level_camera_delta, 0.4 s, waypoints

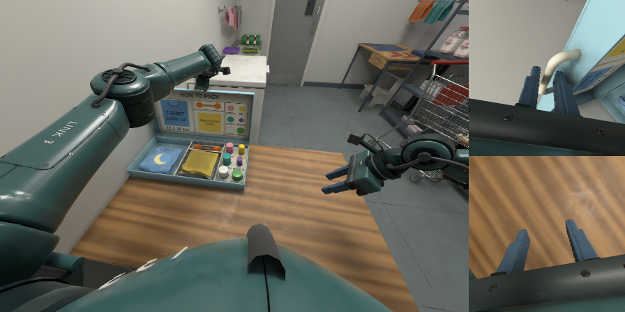R 283 387 274, -41 87 27, 55 0 84, 51. L -156 254 701, -38 60 70, -10 73 -67, 19. Base. Head 8 45. Camera 550, 0 71 71, 100 0 0

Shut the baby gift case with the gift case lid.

L500499500500500500494 B500500500 E501500
